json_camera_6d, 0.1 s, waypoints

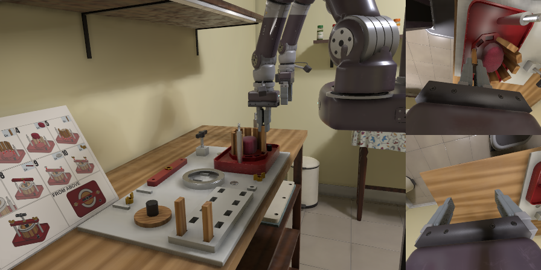R 362 -151 1348, 5 97 24, -42 24 -88, 94. L 205 -25 1047, 5 97 24, -91 -6 42, 11. Base. Camera 1222, -5 -97 -24
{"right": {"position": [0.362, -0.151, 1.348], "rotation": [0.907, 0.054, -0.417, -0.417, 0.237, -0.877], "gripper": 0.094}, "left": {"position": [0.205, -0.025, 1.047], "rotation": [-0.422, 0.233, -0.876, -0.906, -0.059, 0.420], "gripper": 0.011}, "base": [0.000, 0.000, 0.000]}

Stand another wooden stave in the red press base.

{"right": {"position": [0.361, -0.151, 1.348], "rotation": [0.907, 0.055, -0.417, -0.417, 0.237, -0.877], "gripper": 0.094}, "left": {"position": [0.205, -0.023, 1.048], "rotation": [-0.417, 0.233, -0.879, -0.908, -0.061, 0.414], "gripper": 0.000}, "base": [0.000, 0.000, -0.001]}
